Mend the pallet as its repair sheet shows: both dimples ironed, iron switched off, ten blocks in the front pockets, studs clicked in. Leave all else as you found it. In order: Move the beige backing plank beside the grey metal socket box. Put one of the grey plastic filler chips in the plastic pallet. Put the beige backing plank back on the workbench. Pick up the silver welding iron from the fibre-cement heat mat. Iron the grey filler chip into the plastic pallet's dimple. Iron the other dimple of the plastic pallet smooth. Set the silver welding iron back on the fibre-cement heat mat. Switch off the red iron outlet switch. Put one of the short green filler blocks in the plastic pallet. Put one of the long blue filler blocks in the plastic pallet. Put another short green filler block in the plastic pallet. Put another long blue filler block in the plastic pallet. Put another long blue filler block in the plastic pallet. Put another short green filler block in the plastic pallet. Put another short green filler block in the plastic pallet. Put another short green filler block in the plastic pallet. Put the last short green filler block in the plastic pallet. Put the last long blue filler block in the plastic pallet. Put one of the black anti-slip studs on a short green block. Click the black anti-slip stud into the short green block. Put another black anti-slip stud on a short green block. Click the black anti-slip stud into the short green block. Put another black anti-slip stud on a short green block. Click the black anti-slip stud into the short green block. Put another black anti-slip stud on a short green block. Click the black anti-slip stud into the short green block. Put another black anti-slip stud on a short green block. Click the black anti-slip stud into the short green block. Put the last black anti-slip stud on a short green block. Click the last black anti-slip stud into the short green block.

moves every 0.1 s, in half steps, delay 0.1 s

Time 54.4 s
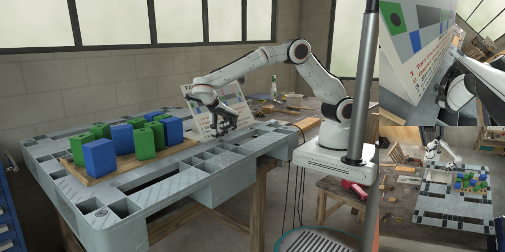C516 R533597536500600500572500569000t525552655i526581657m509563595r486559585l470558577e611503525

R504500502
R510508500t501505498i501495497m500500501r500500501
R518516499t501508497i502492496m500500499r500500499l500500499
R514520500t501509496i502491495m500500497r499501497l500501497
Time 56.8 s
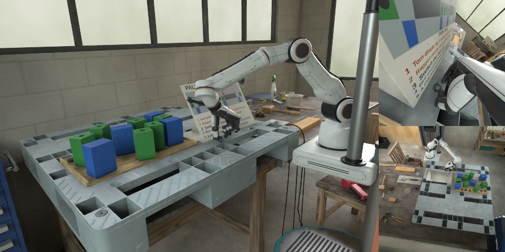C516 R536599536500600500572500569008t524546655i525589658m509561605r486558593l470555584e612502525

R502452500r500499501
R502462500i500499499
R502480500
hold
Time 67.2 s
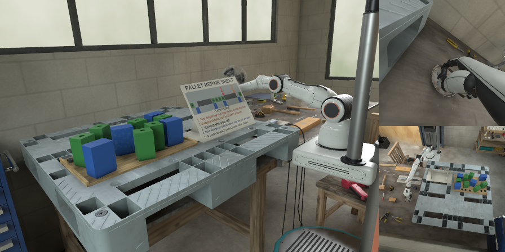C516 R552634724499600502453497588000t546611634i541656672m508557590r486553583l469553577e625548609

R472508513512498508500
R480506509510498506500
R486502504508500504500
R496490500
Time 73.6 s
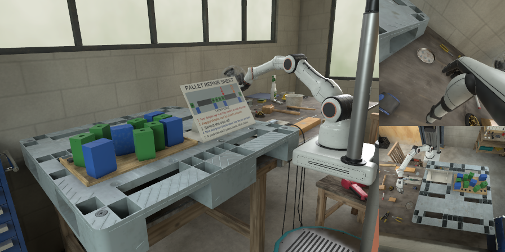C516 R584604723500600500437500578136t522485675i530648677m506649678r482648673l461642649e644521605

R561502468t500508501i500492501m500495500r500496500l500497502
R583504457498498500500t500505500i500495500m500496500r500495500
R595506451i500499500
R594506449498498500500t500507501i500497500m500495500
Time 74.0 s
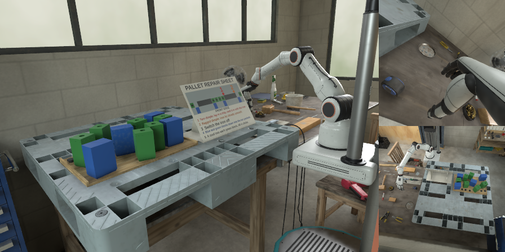C516 R598605716500600501436499577122t521495677i530638678m506639678r482640673l461637651e650511599

R596506449t500500499i500499500m500499500
R598506449498496498500t500499500
R596506449
R594506449
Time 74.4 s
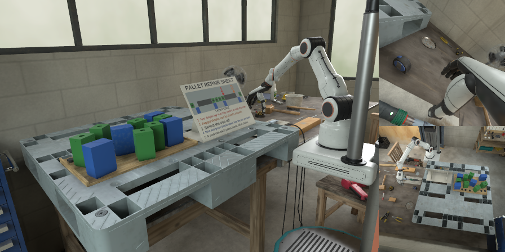C516 R619607705500600501435499576119t521496677i530637678m506637678r482638673l461637651e659501591

R596506449496498500500
R596506449498496500500
R596506449
R596506449496498498500
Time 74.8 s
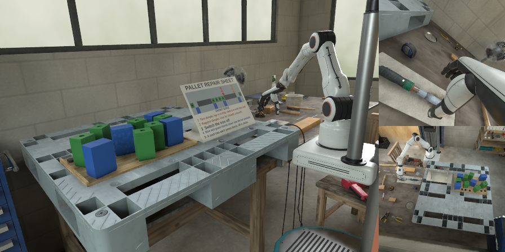C516 R639608694499600502434498575120t521496677i530637678m506637678r482638673l461637651e667495583

R596506449496498498500
R596508449496496498500
R596510449
R597512451
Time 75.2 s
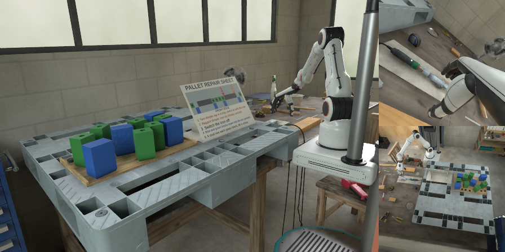C516 R660610683500600501433499574120t521496677i530637678m506637678r482638673l461637651e674491576

R595516451
R596520449
R583518457498498498500
R559514468
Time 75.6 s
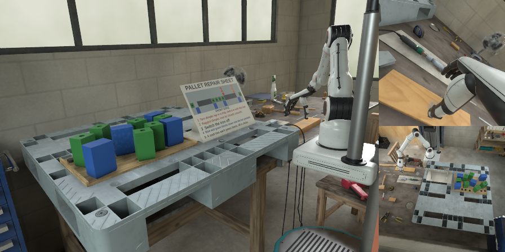C516 R682614672499600501432499573120t521496677i530637678m506637678r482638673l461637651e682490572

R537510479
R522506489
R510502496
hold
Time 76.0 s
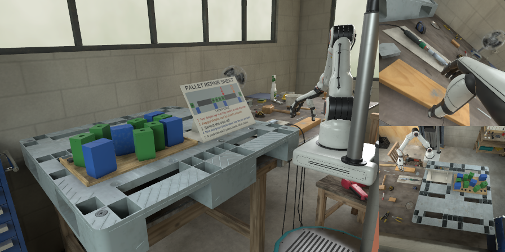C516 R688616669500600500432500573120t521496677i530637678m506637678r482638673l461637651e684490572

R500498498
hold
hold
R500520498t500504500i500495500m500495501r500495500l500498501
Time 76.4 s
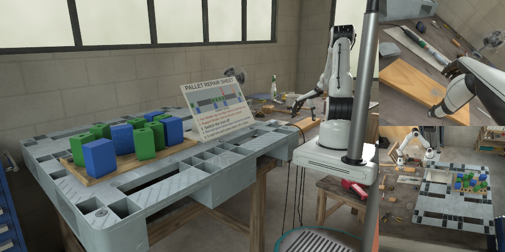C516 R688616669500600500432500573120t521496677i530637678m506637678r482638673l461637651e684490572

R502540498l500495502
R502550496i500496500m500495500r500495500
R502542498t500503500i500496500m500496500r500495500l500497501
R500538498t500503500i500496500m500496500
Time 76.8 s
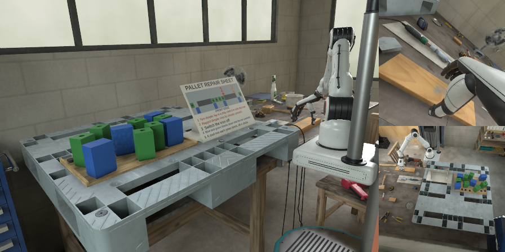C516 R689624669500600500432500573110t521500677i530632678m506631678r482632673l461632653e685492575

R500532498t500503500
R500520498t500501500m500499500
R500506498t500507500i500496500m500498499
Rt500499500i500499500m500500499
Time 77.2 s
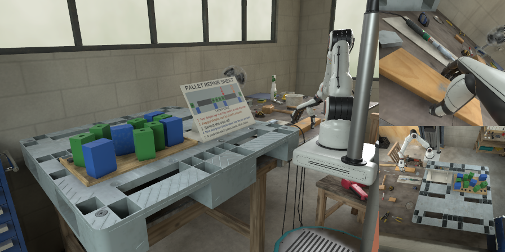C516 R689630669500600500432500573102t522505677i530628678m506628678r482629673l461631653e687495579

Rt500506500i500496500m500497500r500494500l500494502
Rt500500499i500498500r500498500l500492502
Rt500503500i500495500m500495501r500495500l500491501
Rt500504500i500495500m500495500r500495500l500494500
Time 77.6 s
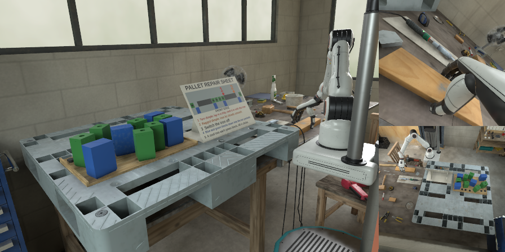C516 R689630669500600500432500573095t522508677i530624678m506624678r483625673l461623655e687494579

Rt500505500i500495500m500495500l500496500
Ri500495500m500495500r500495500l500495500
Rt500499500i500495500m500495500r500495500l500495500
Ri500500499m500495500r500495500l500495500
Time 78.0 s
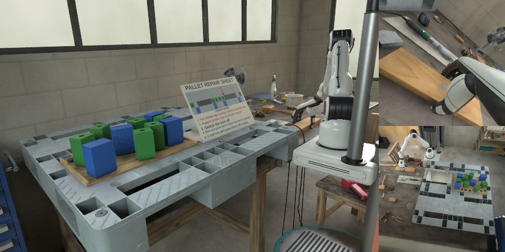C516 R689630669500600500432500573087t522511677i530619678m506619678r483619673l461617655e687494579

Rt500513500i500495500m500498500r500499500l500501500
R500498498t501528498i500489500m500496499r500498500
Rt502538495i499483499m500493498r500496500
Rm500492498l500499500
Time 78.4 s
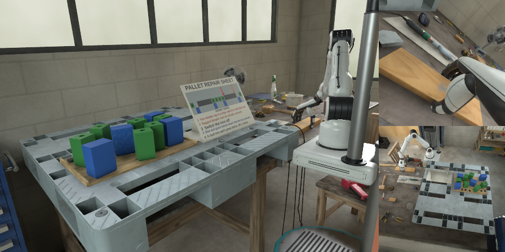C516 R689630669500600500432500573084t522513677i530617678m506618678r482618673l461617655e687495579

Rt501536495i499481498m500489498l500498500
Ri500480498
Rl500498500
hold
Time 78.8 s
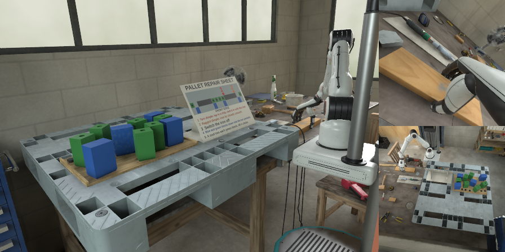C516 R689630669500600500432500573083t522513677i530617678m506618678r482618673l461616655e687495579

hold
hold
R498498500
hold
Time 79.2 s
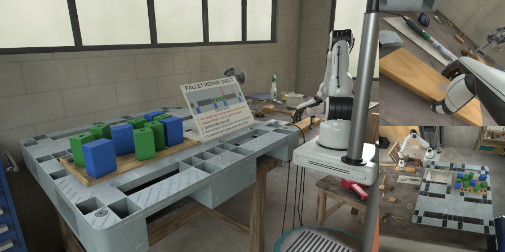C516 R689630669500600500432500573083t522513677i530617678m506618678r482618673l461615655e687495579

hold
R498498498
hold
R498488498
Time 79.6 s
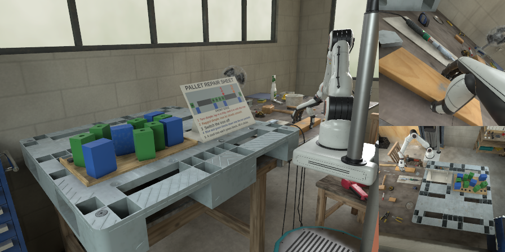C516 R689630669500600500432500573083t522513677i530617678m506618678r482618673l461615655e687495579

R498468498
R498440500
R498418500
R486408506
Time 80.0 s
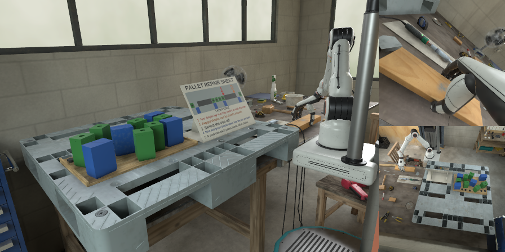C516 R688620669500600500432500573083t522513677i530617678m506618678r482618673l461615655e685491573

R465416517
R439438530
R419468540
R407488549
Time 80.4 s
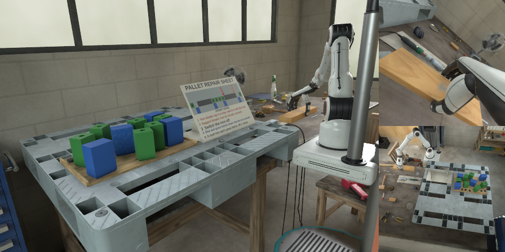C516 R679608674500600500432500573083t522513677i530617678m506618678r482618673l461615655e681489569

R407494549t499536495l500498500
R407496549
R405494549
R405494549l500500501
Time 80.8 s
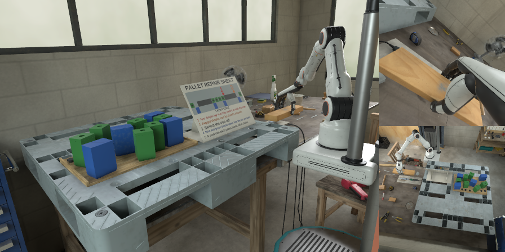C516 R659608685501600499432502573083t522513677i530617678m506618678r482618673l461615655e675491575

R407494549
R407494547
R407494547
R407494549l500501500
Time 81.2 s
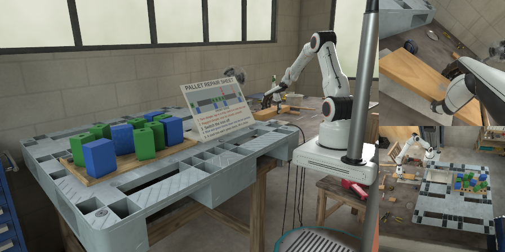C516 R639608696501600499432502573083t522513677i530617678m506618678r482618673l461615656e669495583

R408494551
R405492549
R407492547
R407492549
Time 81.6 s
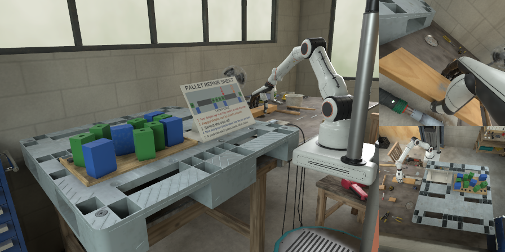C516 R619608707501600499432502573083t521513677i530617678m506618678r482618673l461617656e661502592

R409494549
R408494551
R407494549
R407496549
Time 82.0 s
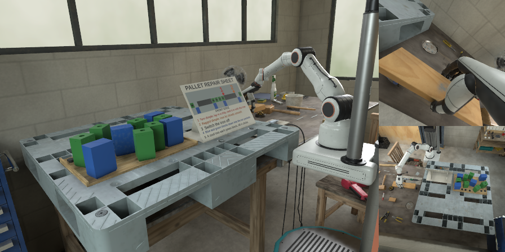C516 R599608718501600499432502573083t521513677i530617678m506618678r482618673l461617656e652513601

R411498547
R423514542
R443538532
R467558519
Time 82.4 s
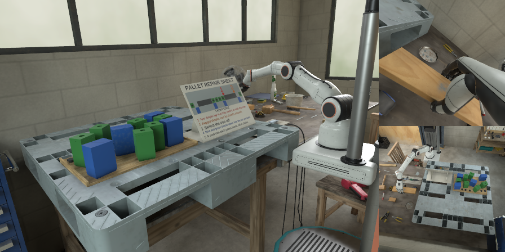C516 R581611728501600499432502573083t521513677i530617678m506618678r482618673l461617656e643530610

R488562508
R500552502
R502538500
R502522500502502502500
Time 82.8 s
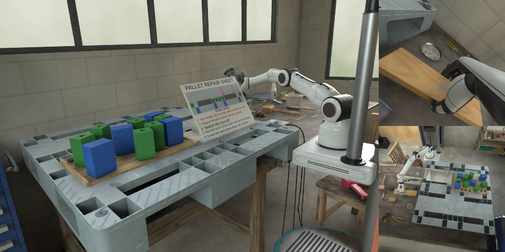C516 R578625729501600500432501573083t521513677i530617678m506618678r482618673l461617656e640541614

R502510498
hold
hold
hold
